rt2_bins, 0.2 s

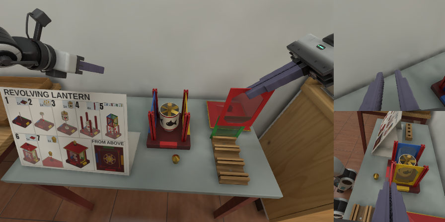R 455 -225 302, 2 72 -69, 100 -5 -2, 2. L 616 254 277, 74 -28 -62, -35 -94 0, 24. Base. Head 0 47. Camera 150 0 552, 69 0 -73, 0 -100 0

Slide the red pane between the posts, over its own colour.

0 140 152 155 129 126 128 255 128 128 128 128 128 128 208 128 128 128 128 128
